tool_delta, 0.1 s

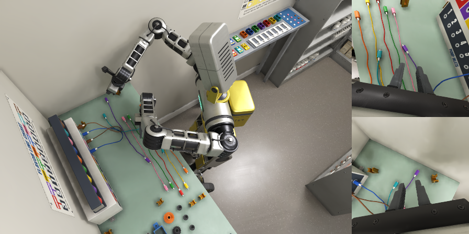R -316 1101 767, -50 85 14, 26 -1 97, 25. L -110 1152 516, -7 80 -60, -98 -16 -9, 28. Base. Camera 1277, 4 88 48, 100 -5 0

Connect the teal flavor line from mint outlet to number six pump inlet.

R504480511491503515500 L504463510516505490500 B500500500
